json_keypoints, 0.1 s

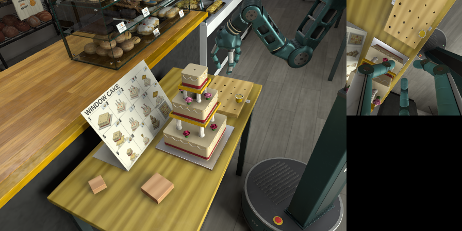R 278 317 253, 0 0 -100, -83 -55 0, 48, tips 0 -32 153, 28 16 152, -28 16 152. Base. Camera -416 917 782, 68 -33 -65, -49 -87 -7
{"arm": {"points": [277.9, 317.1, 373.5, 306.0, 335.8, 253.4, 249.3, 298.4, 253.5], "thumb": [0.0, -32.4, 152.6], "index": [27.9, 16.1, 152.4], "middle": [-27.8, 16.0, 152.2]}, "base": [0.0, 0.0, 0.000]}

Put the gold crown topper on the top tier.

{"arm": {"points": [286.9, 279.3, 332.4, 316.2, 296.3, 212.3, 257.1, 262.3, 212.4], "thumb": [0.0, -32.4, 152.7], "index": [28.0, 16.6, 152.5], "middle": [-28.0, 16.6, 152.3]}}
